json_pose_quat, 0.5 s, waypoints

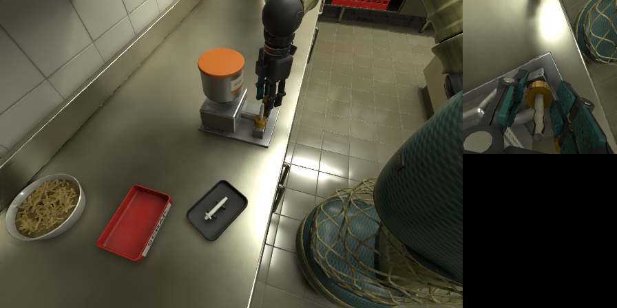R 590 -54 83, 0 0 -100, -78 63 0, 42. Camera 483 461 536, 24 -51 -83, -92 -39 -2
{"arm": {"position": [0.590, -0.054, 0.083], "rotation": [0.002, -0.431, 0.902, 0.001], "gripper": 0.042}}

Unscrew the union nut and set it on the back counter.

{"arm": {"position": [0.591, -0.054, 0.083], "rotation": [0.002, -0.652, 0.758, 0.001], "gripper": 0.022}}
